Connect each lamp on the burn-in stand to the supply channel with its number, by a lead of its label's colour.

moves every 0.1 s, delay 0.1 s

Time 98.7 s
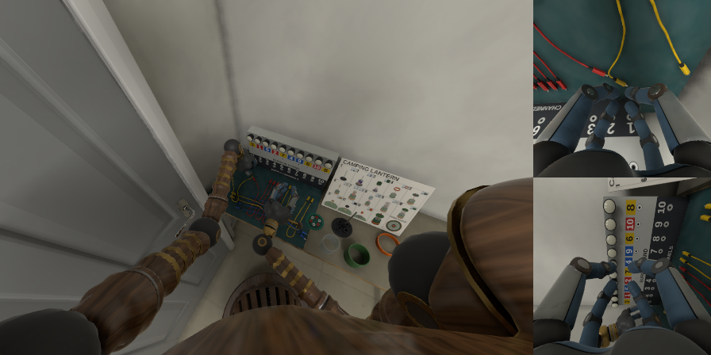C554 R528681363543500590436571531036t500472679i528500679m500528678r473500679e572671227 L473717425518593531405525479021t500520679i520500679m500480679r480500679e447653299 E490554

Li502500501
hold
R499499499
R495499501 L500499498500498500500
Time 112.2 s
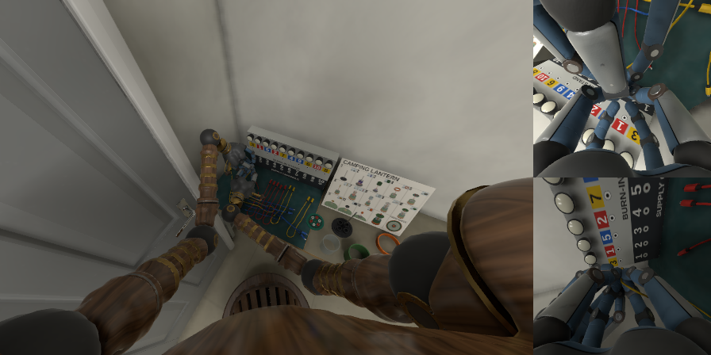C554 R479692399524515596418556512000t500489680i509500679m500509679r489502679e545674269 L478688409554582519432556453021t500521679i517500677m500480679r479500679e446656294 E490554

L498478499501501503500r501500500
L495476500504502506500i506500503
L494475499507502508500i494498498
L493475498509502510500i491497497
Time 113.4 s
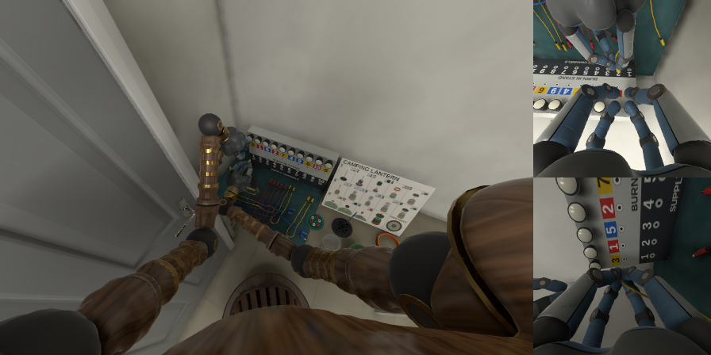C554 R473691410532507595426564520000t500489680i509500679m500509679r489502679e535669284 L468661409523587543411537474019t500519679i519500679m499481679r481500679e446658292 E490554

R493501530502503494500 L500498499
R501505527501502496500
R506507524500501498500
R508508520
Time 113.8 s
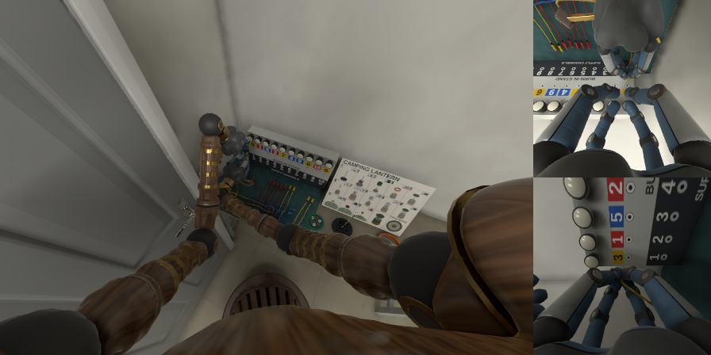C554 R471691424538500592434570527000t500489680i509500679m500509679r489502679e523660298 L468660409521587545410535476019t500519679i519500679m500481679r481500679e446658292 E490554

R508506516
R506505511
R505503506
hold
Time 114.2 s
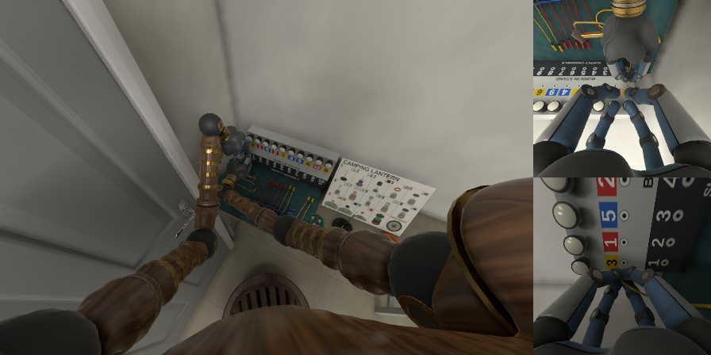C554 R473695432538500592435571527000t500489680i509500679m500509679r489502679e520656304 L468660409521587545410535476019t500519679i519500679m499481679r481500679e446658291 E490554

hold
R500499499
hold
hold
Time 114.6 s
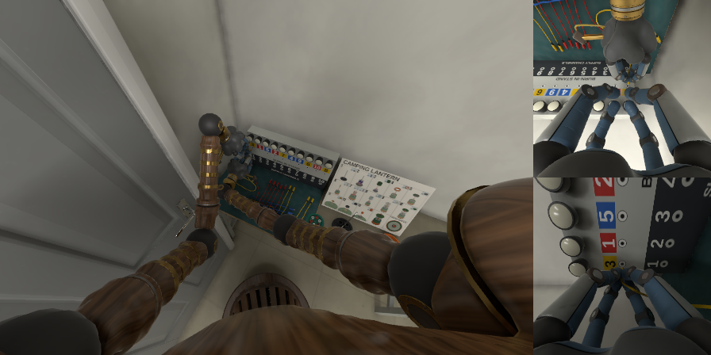C554 R474695433538500592435571527000t500489680i509500679m500509679r489502679e521656304 L468660409522587545410535476019t500519679i519500679m500481679r481500679e446658292 E490554

hold
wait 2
R501498498 L502499499
hold
hold
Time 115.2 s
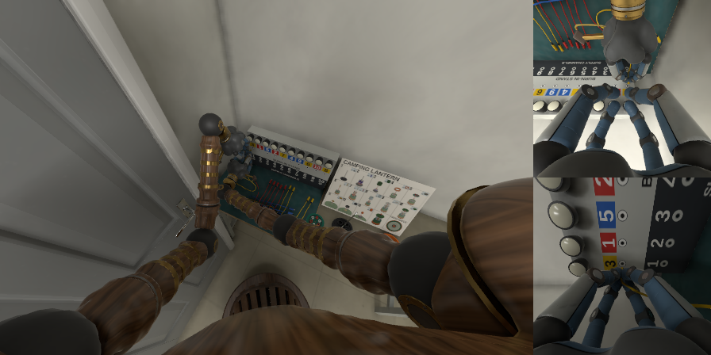C554 R474695432538500592435571527000t500489680i509500679m500509679r489502679e521656304 L468660409522587545410535476019t500519679i519500679m499481679r481500679e446658292 E490554

hold
R502499502500502500500
R504500505500504500500
R504500507499503501500
R505500506499502501500
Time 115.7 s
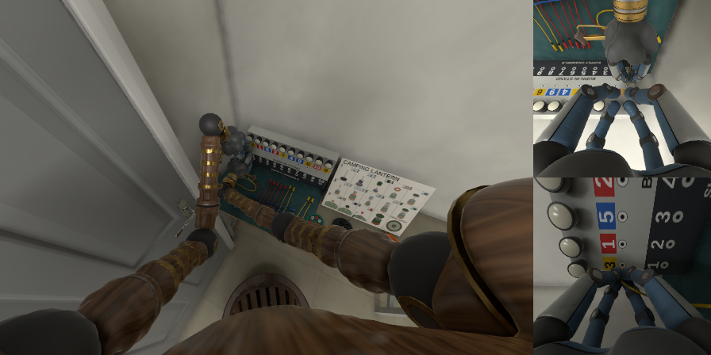C554 R474695434541500591436571529000t500489680i509500679m500509679r489502679e518654306 L468660409521587545410535476019t500519679i519500679m499481679r481500679e446658292 E490554

R504498506
R503498506
R505498507
R506498509
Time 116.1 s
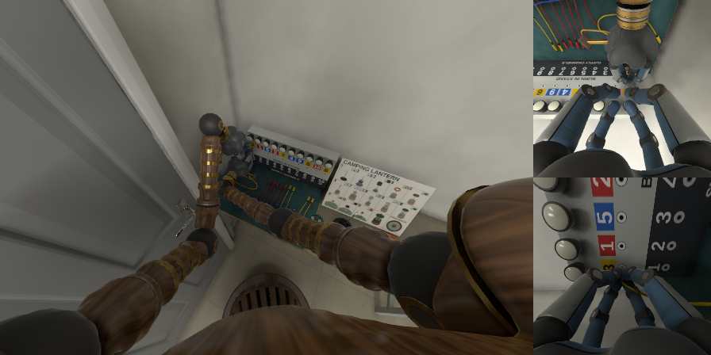C554 R475695436543501590436571530000t500489680i509500679m500509679r489502679e516651309 L468660409522587545410535476019t500519679i519500679m500481679r481500679e446658292 E490554

R507498510
R508498511 L501500500
R508498510
hold
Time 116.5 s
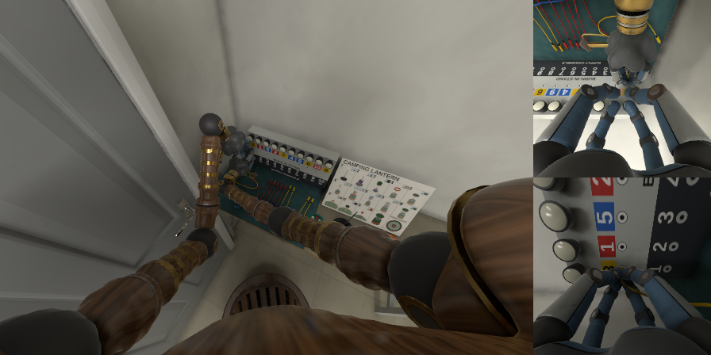C554 R476695438542501591436571529000t500489680i509500679m500509679r489502679e517651310 L468660409522587545410535476019t500519679i519500679m499481679r481500679e446658293 E490554

hold
hold
R504498504
R501498500
R500498499
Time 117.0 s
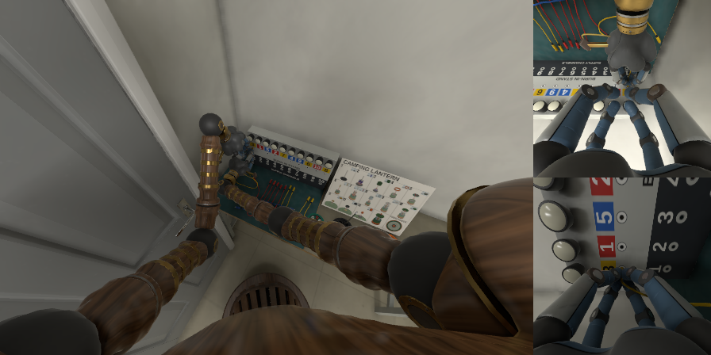C554 R476695438543501591436571529000t500489680i509500679m500509679r489502679e517651310 L468660409522587545410535476019t500519679i519500679m499481679r481500679e446658292 E490554

R501499498i468500476
Rt500516488i478500483m500479484r523498483
R501498499t500500495i498500494m500498494r503498494
Rt500489498i512500499m500512499r490498499
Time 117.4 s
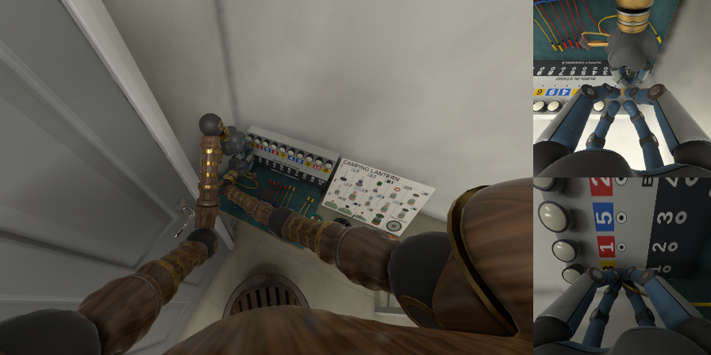C554 R476695437543501590436571530001t500489679i509500679m500509678r489502679e516651309 L468660409522587545410535476019t500519679i519500679m499481679r481500679e446658291 E490554

Rt500488500i514500501m500514501r487498501
Rt500489501i514500502m500514503r487499502
Rt500496501i506500501m500506502r494500501
Rt500500501i501500501m500501501r499500501
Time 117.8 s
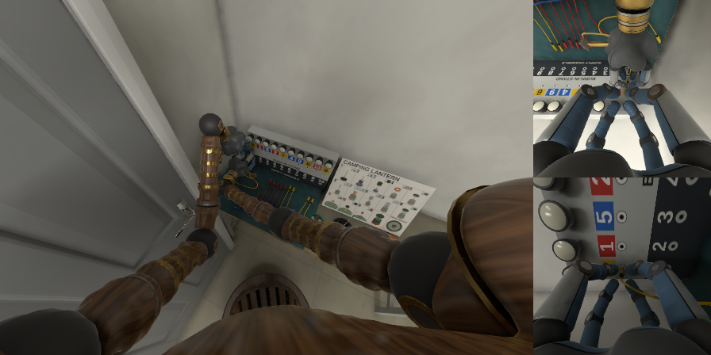C554 R476695437542501591435571529027t500476678i523500678m500523678r477500678e517651309 L468660409522587545410535476019t500519679i519500679m500481679r481500679e446658291 E490554

hold
Rt500501500i499500500r501500500
hold
R499498494
R497496489
R493493483
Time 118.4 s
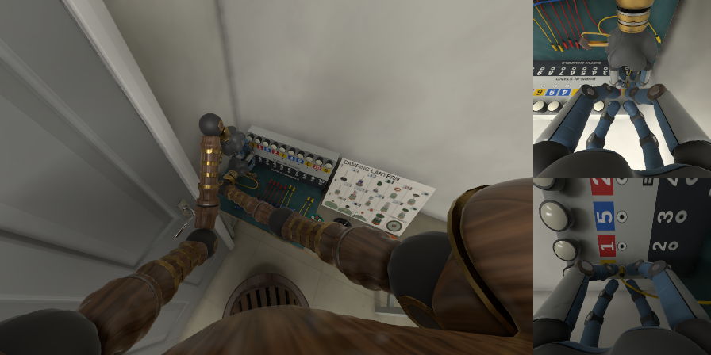C554 R475695436542501591435571529026t500477679i523500679m500523679r477500679e517652308 L468660409522587544410535476019t500519679i519500679m499481679r481500679e446658291 E490554

R491491479
R492490481
R494491484t500498500i502500500m500502500r498500500
R498493485
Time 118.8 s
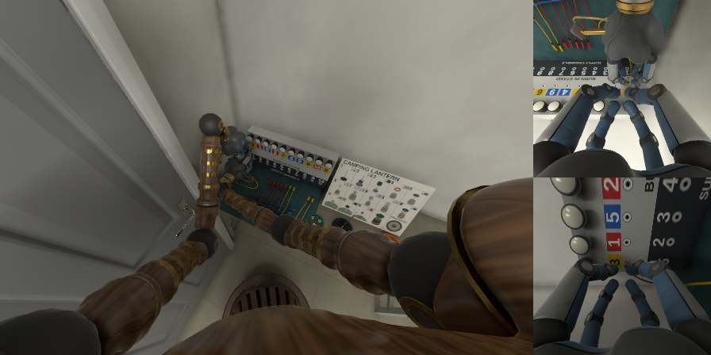C554 R472692429542501591435571529026t500477679i523500679m500523679r477500679e519656303 L468660409522587545410535476019t500519679i519500679m500481679r481500679e446658292 E490554

R502496483t500497500i503500500m500503500r497500500 L501500499500499500500
R504496476 L503501499500497500500
R505495466501501499500t500497500i503500500m500503500r497500500 L505503500500495500500
R507494456 L508507501499492500500
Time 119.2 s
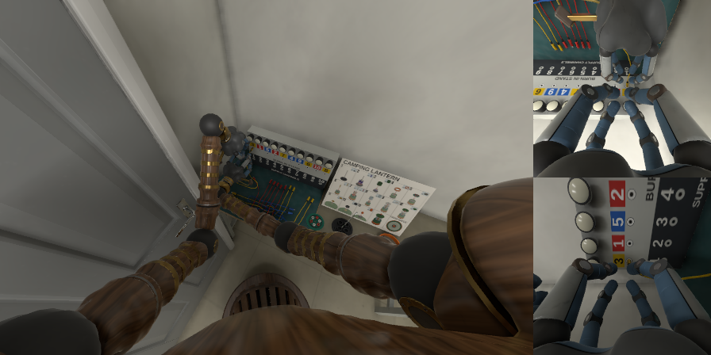C554 R472690421542502591435571529032t500474679i525500679m500526679r474500679e523660297 L469661409521587545410535474019t500519679i519500679m499481679r481500679e446658291 E490554

R508492451 L510511501498489500500
R513492452 L513514502498485500500
R519493455502501500500 L515516503498483500500
R528494460 L515517504498482501500
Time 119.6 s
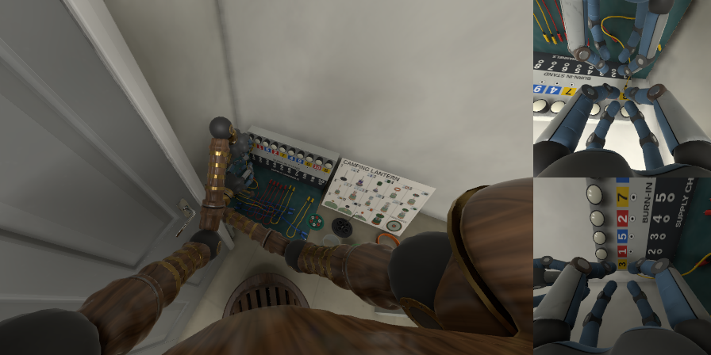C554 R475687401542501591436571529036t500472679i527500679m500528679r472500679e533668283 L472666410514588545416535458019t500519679i519500679m499481679r481500679e449658291 E490554

R534494464 L515516504498482501500
R540494467501501499500 L515516503497482500500
R543494469 L515517503497482500500
R544494470 L515517503498482500500
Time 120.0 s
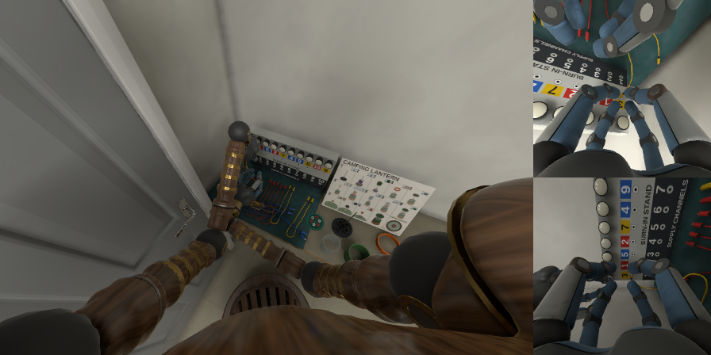C554 R489684385543501590436571530036t500472679i527500679m500528679r472500679e547674265 L478674412501590543431532435019t500519679i519500679m499481679r481500679e455657291 E490554

R543494471 L514517504498482500500
R538495474 L512521503498484500500
R532496479 L511525502498486500500
R523497484 L507531501499489500500
